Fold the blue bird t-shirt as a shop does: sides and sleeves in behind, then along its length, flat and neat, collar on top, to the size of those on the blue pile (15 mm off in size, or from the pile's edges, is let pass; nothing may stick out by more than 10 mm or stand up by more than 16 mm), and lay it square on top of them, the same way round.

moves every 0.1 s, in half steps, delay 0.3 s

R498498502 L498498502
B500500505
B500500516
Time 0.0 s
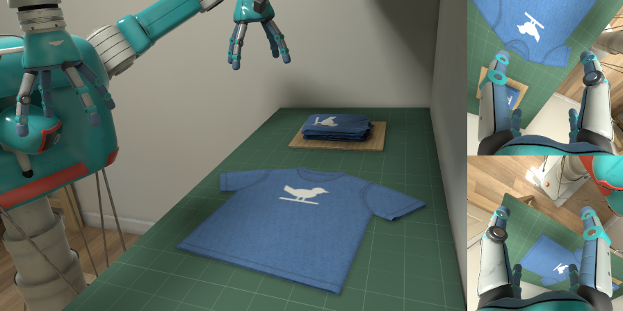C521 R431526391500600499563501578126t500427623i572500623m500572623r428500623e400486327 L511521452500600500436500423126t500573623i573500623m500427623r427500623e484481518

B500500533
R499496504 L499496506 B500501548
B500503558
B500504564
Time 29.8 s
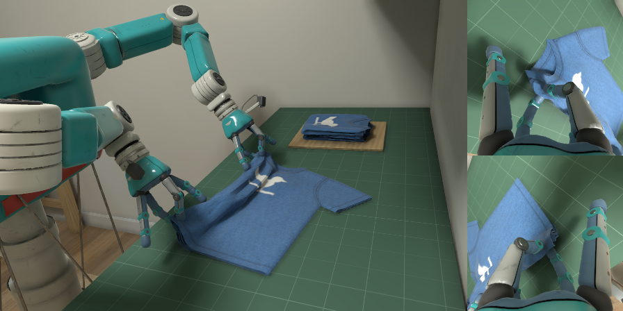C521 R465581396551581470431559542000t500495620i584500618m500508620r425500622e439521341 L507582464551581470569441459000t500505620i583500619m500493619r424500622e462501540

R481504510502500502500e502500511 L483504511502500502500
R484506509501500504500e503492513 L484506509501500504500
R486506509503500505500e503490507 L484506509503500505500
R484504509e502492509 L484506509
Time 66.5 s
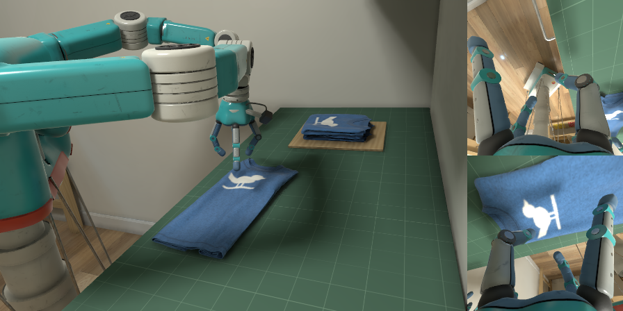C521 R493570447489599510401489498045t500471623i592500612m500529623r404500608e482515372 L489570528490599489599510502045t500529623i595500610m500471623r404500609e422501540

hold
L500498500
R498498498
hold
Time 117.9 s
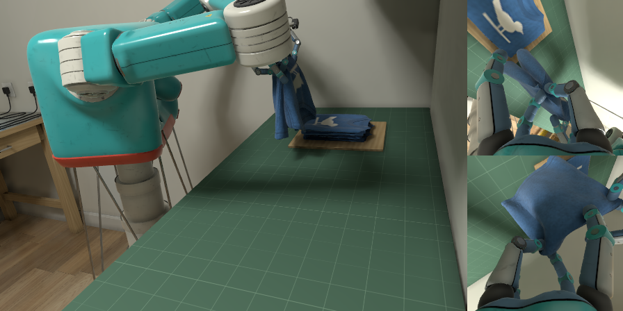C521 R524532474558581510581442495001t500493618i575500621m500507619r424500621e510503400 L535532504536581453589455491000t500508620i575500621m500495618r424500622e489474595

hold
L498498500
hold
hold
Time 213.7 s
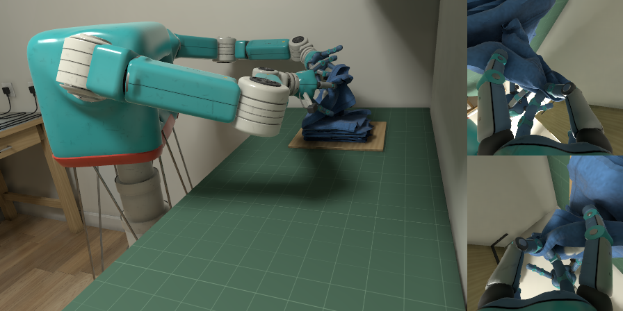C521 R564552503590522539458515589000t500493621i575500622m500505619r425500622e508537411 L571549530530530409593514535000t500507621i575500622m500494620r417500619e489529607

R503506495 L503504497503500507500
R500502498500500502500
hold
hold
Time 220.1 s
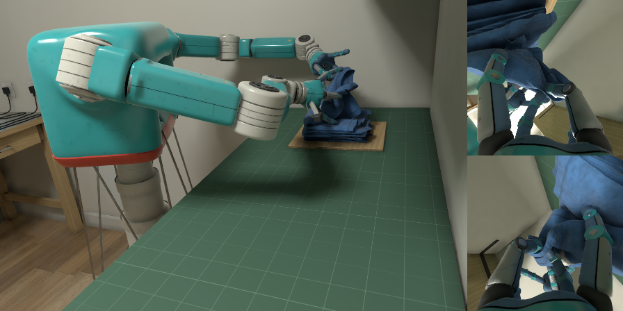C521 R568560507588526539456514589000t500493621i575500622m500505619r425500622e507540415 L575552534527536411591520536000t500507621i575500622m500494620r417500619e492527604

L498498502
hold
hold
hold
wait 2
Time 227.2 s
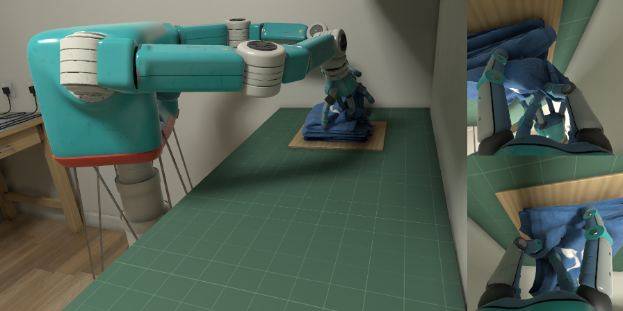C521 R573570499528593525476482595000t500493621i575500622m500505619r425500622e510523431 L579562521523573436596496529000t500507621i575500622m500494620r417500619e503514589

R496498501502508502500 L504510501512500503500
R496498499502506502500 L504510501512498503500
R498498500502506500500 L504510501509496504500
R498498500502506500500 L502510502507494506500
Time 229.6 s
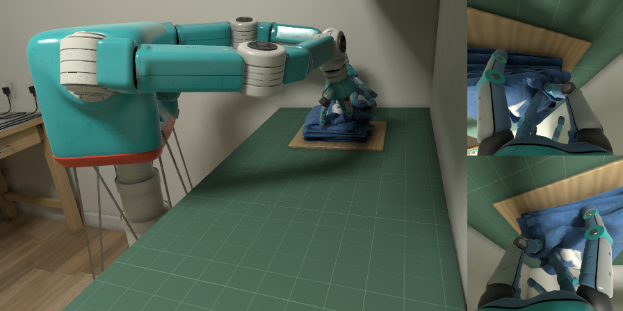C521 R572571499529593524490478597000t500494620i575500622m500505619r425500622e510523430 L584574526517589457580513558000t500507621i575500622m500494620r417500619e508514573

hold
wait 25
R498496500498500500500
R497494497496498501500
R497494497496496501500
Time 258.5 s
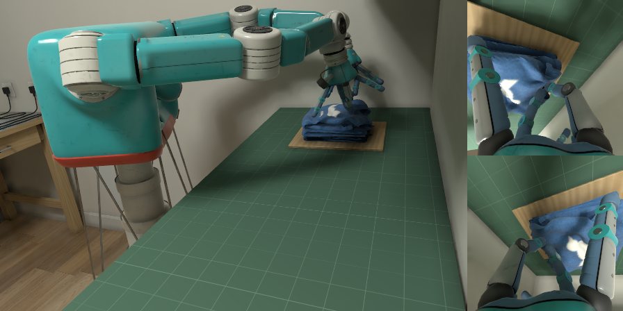C521 R572564495524597508496493600003t500492623i595500610m500508623r403500608e510516437 L585565524516595474577504564002t500508623i596500609m500492623r405500610e509506565

R500508500i501500499 L500508500
R500508500i502500498 L500506500498502500500
R500508500 L500506500
R498508500 L500508500
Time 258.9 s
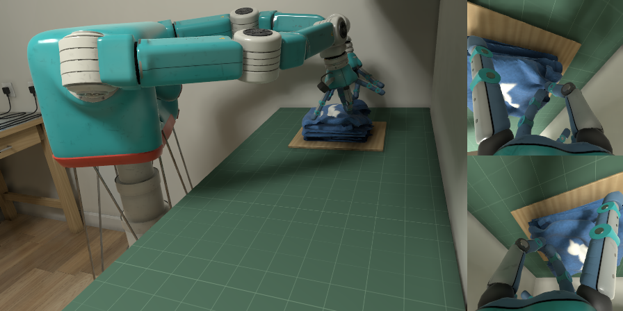C521 R572566495524597508496493600003t500492623i595500610m500508623r403500608e510518437 L585567524516595474577504564002t500508623i595500609m500492623r405500610e509508564

R498508500 L498508498
R500508498 L498508498
R500508500 L500508500
R498508500 L500508502
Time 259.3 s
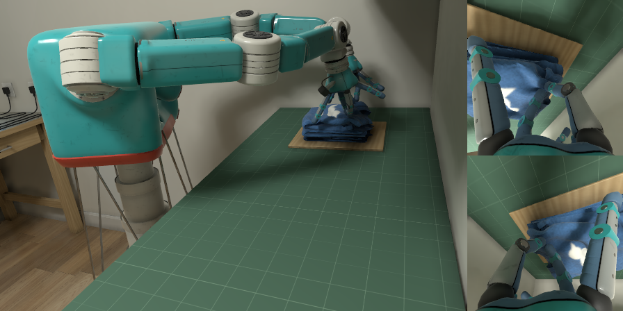C521 R572569495524597508496493600003t500492623i595500610m500508623r403500608e509519438 L586570524516595473578505563002t500508623i595500609m500492623r405500610e509509563

R498508500 L498508500
R498506500 L498508500
R498506500 L498506500
R498506500 L498504500
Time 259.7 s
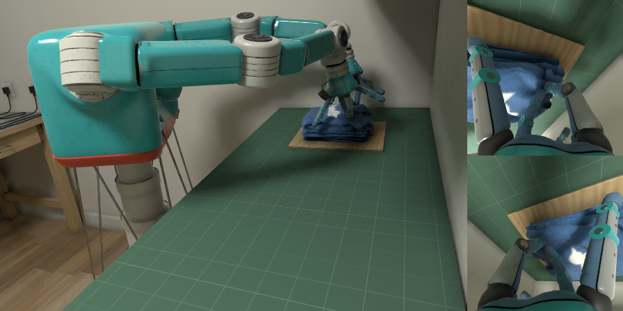C521 R572571495524597508496493600003t500492623i595500610m500508623r403500608e509520438 L586572524516595473578505563002t500508623i595500609m500492623r405500610e509511562

L498502500
hold
hold
L498498500
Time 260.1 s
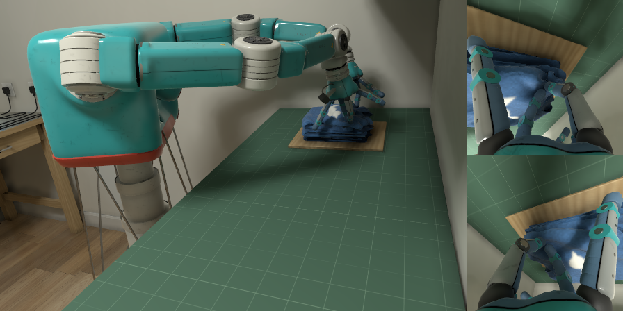C521 R572573495524597508496493600003t500492623i595500610m500508623r403500608e509521438 L586574524516595473578505563002t500508623i595500609m500492623r405500610e509512562

R498500500 L498502500
R498502500 L498506500
R498504502 L498506500
R500502502
L498500500
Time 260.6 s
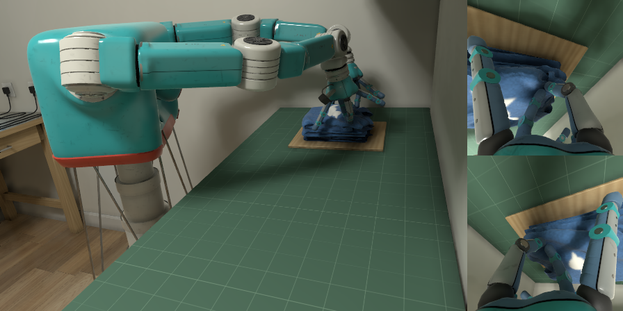C521 R572574495524597508496493600003t500492623i595500610m500508623r403500608e509521438 L586575523516595473578505563002t500508623i595500609m500492623r405500610e509513561

R502498502 L498498498
R502498502 L499498496
R502496502 L497498495m500499501
R502496502m500501500 L497498493
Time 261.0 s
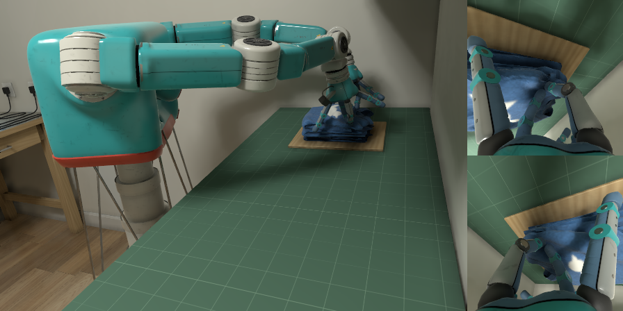C521 R572574495524597508496493600003t500492623i595500610m500508623r403500608e509522439 L586576523516595473578505563002t500508623i595500609m500492623r405500610e509513561

R503498505 L497496493
R503498505 L497498493
L497498495
R502496502 L497498495
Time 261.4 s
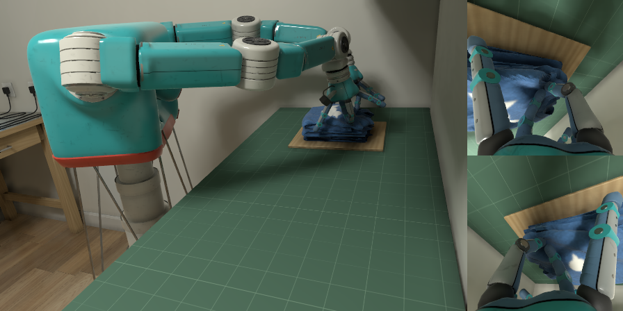C521 R573575496524597508496492600002t500492623i595500610m500508623r403500608e508522440 L586576522516595473578505563003t500508623i595500609m500492623r405500610e509513560

L499496496
Lt500501501
hold
hold
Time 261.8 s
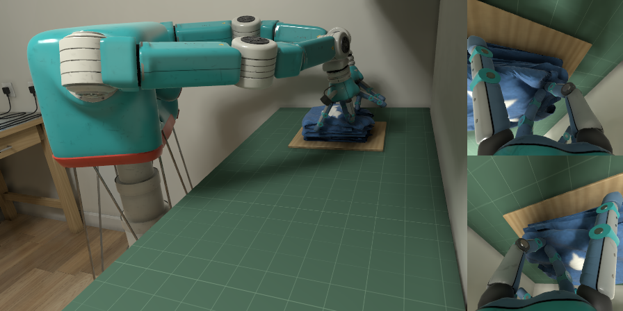C521 R574575496524597508496492600003t500492623i595500610m500508623r403500608e508521443 L585576521516595473578505563003t500508623i595500609m500492623r405500610e509513560

Rm500501501
hold
hold
hold
Rm500501500 Lt500500499
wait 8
Lt500500501
hold
L498498500
R500500500 L498500500
R500502500 L498502500
R498502502m500500501 L498502500
R498502500 L498502500
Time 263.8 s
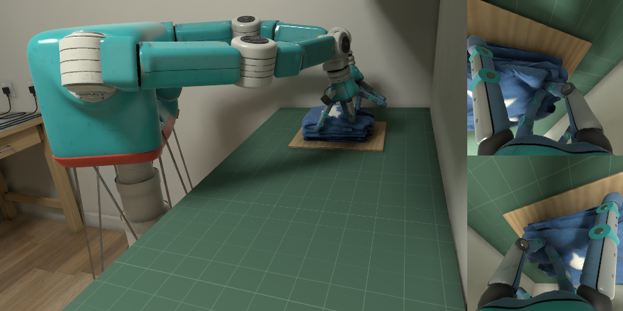C521 R574575496524597508496492600003t500492623i595500610m500509623r403500608e507521443 L585576521516595473578505563003t500508623i595500609m500492623r405500610e509514559

R498502500 L498502500
R498504500 L498504500m500500499
R498506500m500501500 L498504500
R500498500t500499500 L500496500
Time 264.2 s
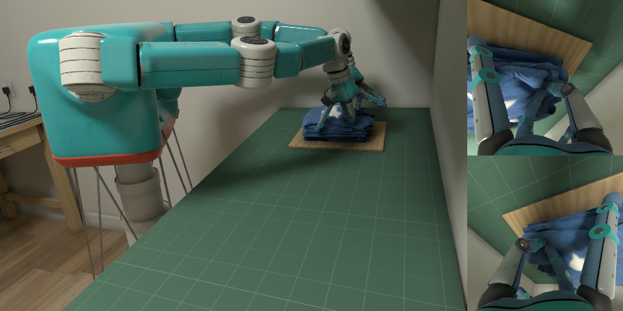C521 R574575496524597508496492600003t500492623i595500610m500508623r403500608e507521443 L585577521516595473578505563003t500508623i595500609m500492623r405500610e509514559

L500496500
R498498502t500499500 L498498500
Lt500501500m500500501
hold
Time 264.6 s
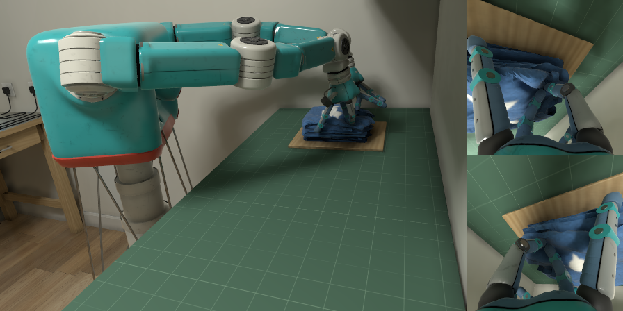C521 R574575496524597508496492600002t500492623i595500610m500508623r403500608e507521443 L585577521516595473578505563002t500508623i595500609m500492622r405500610e509514559

hold
hold
R498492500 L498492502m500499500
R498486500m500502500 L498484502
R498480500 L498478502
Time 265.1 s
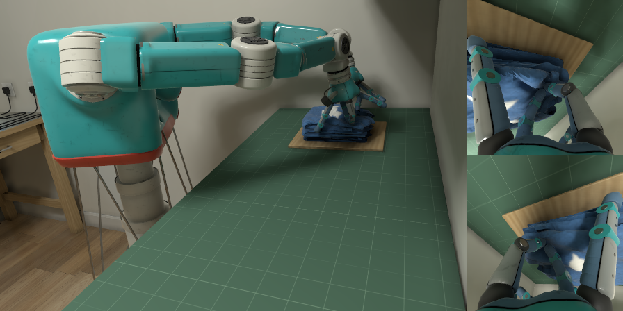C521 R574575496524597508496492600003t500492623i595500610m500508623r403500608e507521443 L585577521516595473578505563002t500508623i595500609m500492623r405500610e509514559

R498476500498500500500m500501500 L498476502
R496474499m500499500 L498474502
R496474499m500499500 L497472503
R497474497 L497474503
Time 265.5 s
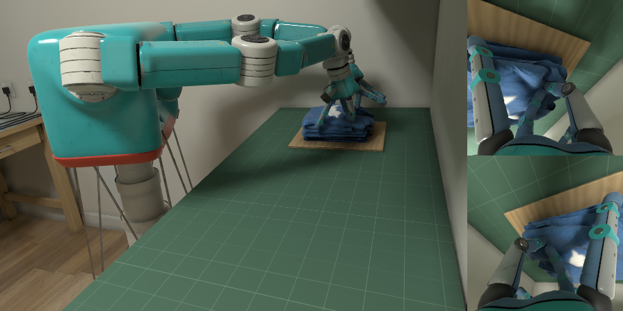C521 R574573496524597508496493600004t500492623i595500610m500509623r403500608e508521443 L585574521516595473578505563003t500508623i595500609m500492623r405500610e509513560

R495474497 L497474505
R492476498 L496474507
R491478496 L494476507500498498500
R491480496 L495478505
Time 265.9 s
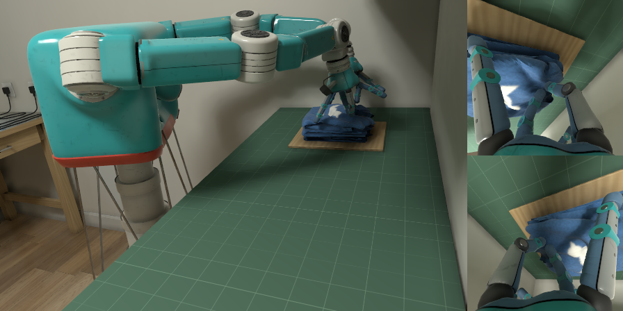C521 R573568496524597507496493600004t500492623i595500610m500508623r403500608e508518442 L585569522516595473578505563004t500508623i595500609m500491623r405500610e509509562

R492482498500498500500 L496480507
R492484498 L497484505
R493488496 L497488505
R496492499 L497492503
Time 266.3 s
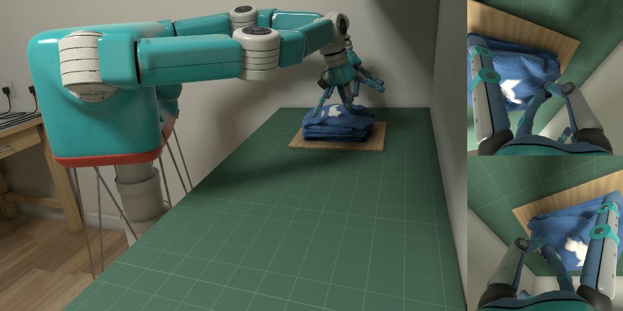C521 R572564495524597507496493600004t500492623i595500610m500508623r403500608e509517439 L585565523517595474577504564004t500508623i595500609m500491623r405500610e509506565

R498496500 L498494502
hold
hold
R492492498502498498500t500496500m500505500 L492494500502500500500
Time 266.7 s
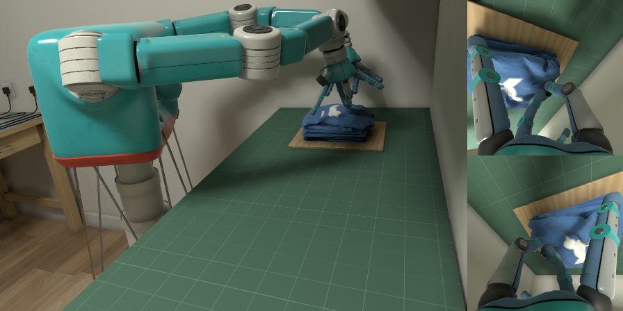C521 R571562495524597508495493600004t500492623i595500610m500508623r403500608e510516437 L584563524517595474577504564004t500508623i595500609m500491623r405500610e509505567

R486488499502496498500t500487500m500513500 L487488501
R482486498504496499500t500479500m500521500 L485484501502498500500
R478484499504494501500t500481500m500520500 L483482502
R476482499504492501500 L481482502502498500500
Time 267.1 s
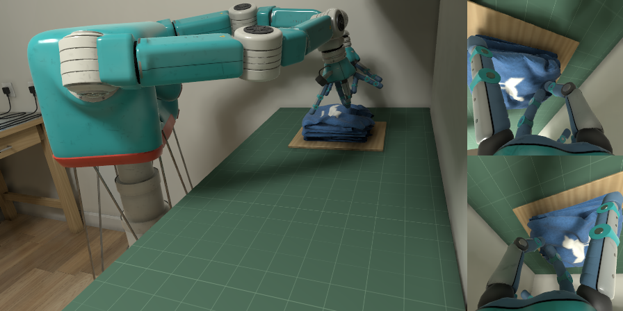C521 R570561495525597509494493600007t500490623i595500610m500510623r403500608e510516436 L583562524517595475577504564004t500508623i595500609m500491623r405500610e509504567

R476480499504492499500 L479480503502496500500
R474480498504492499500 L477478503504496501500
R472478498504492499500 L479478503
R474480498506492499500 L479480501502498498500
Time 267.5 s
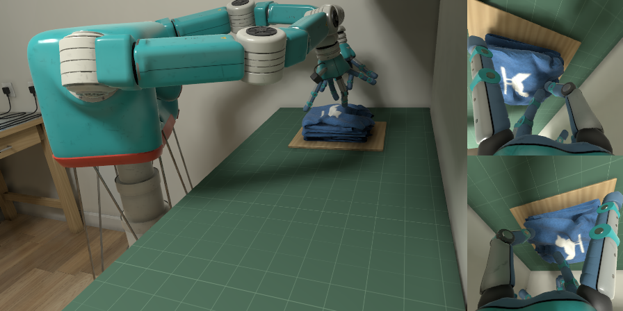C521 R565558495524596513489490599047t500469623i595500610m500530623r403500608e511517430 L580559525517596476576503565004t500508623i595500609m500491623r405500610e508500571

R476480499506492501500 L479480501502496498500
R476482499504492501500 L479482501502496500500
R478482499504494499500 L481484502502498500500
R480484499504494499500e502496484 L485484503502498500500
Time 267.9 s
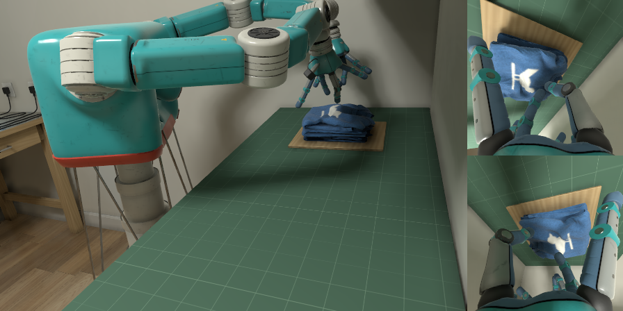C521 R560554494524595518483486598050t500469623i595500610m500532623r403500608e512517423 L576555525518596479575501567004t500508623i595500609m500491623r405500610e506496576

R484486498e500492484 L487486501502498500500
R490492500 L492490500
R496496499500498500500 L496494501
hold
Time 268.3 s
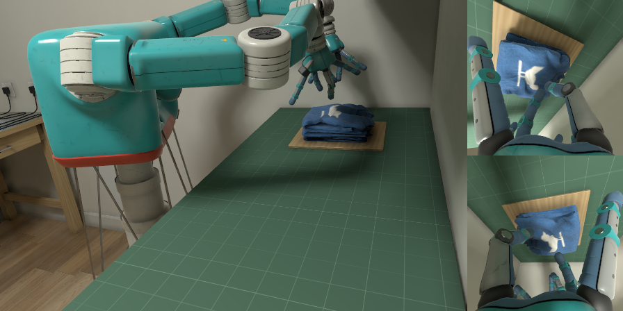C521 R556552494523595521479484596050t500469623i595500610m500532623r403500608e512517419 L572552526518596480573500568004t500508623i595500609m500491623r405500610e504492579

hold
Lt500499500i501500499
Lt500496500i492500507m500499502r507500506
L498498500t500485497i469500518r532500518
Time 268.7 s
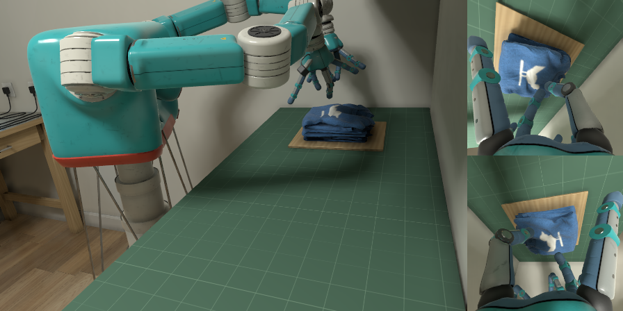C521 R555551494523595522477483596050t500469623i595500610m500532623r403500608e512516418 L572551526518597481573500568004t500508623i595500609m500491623r405500610e504491579

Lt500475492i445500522m500494506r555500522
Lt500473488i437500515r563500515
Lt500480489m500497503r544500506
Li471500500m500503500
Lt500494496i489500499m500502500r511500499
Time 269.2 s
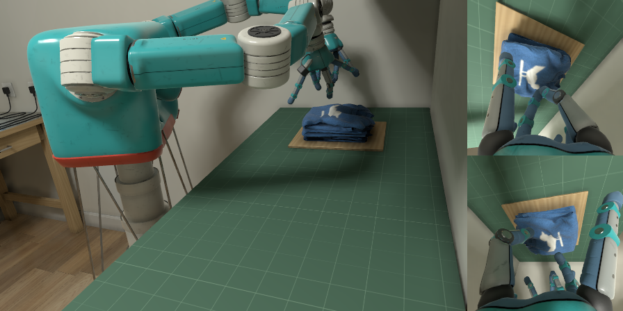C521 R555551494523595522477483596050t500469623i595500610m500532623r403500608e512516418 L572552526518597481573500568000t500493621i560500629m500485628r441500629e504491579

Lt500496497i493500497m500506497r511500496
Lt500502501i492500487m500508487r512500487
Lt500512506i494500472m500506471r509500472
Lt500514507i498500464m500503464r499500465
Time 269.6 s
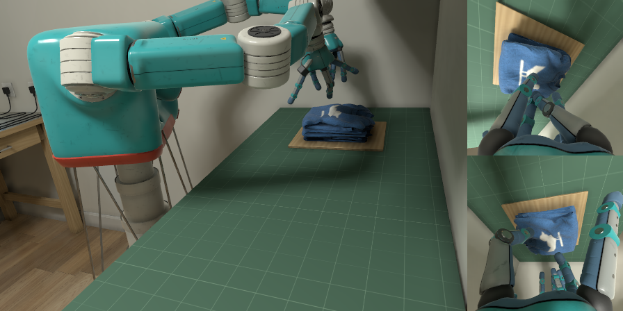C521 R555551494523595522477483596050t500469623i595500610m500532623r403500608e512516418 L572552526518597481573500568000t500483616i524500632m500478631r474500632e504491579

Lt500514506i505500471m500503468r493500472
Lt500508503i507500485
Lt500504501i505500495m500497493r497500494
Lt500504502i503500498m500498497r498500498
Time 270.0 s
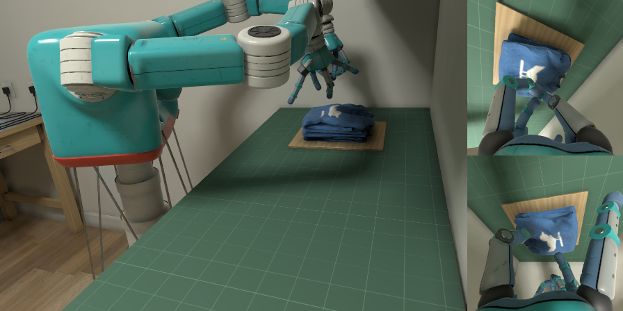C521 R555551494523595522477483596050t500469623i595500610m500532623r403500608e512516418 L572552526518597481573500568000t500492620i513500601m500483605r487500602e504491579

hold
L505500505498500500500
L512504511496500501500
L515508514494502501500
